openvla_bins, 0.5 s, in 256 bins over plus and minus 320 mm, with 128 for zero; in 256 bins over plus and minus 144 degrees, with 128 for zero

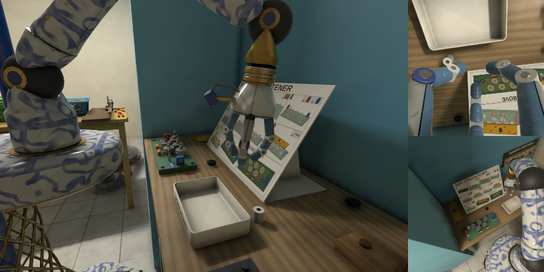R 86 40 421, -12 94 32, 31 -27 91, 34, tips 0 -25 146, 21 13 146, -21 12 147. Base. Camera 280, 1 -96 -29

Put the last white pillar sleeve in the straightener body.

139 150 110 129 123 127 61 128 128 128 128 128 128 128 128 128 128 128 128
